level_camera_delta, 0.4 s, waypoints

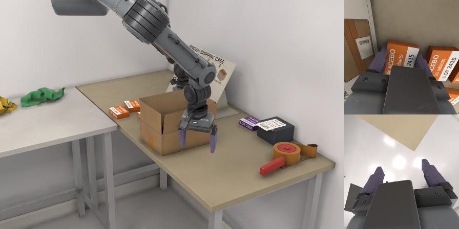R 90 749 1413, 4 99 13, 95 0 -32, 94. L 63 951 2165, 4 99 -10, -93 0 -37, 65. Base. Camera 972, 0 41 91, 100 -1 0

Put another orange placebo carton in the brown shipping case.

R500500500 L505361468504502488499 B500500500
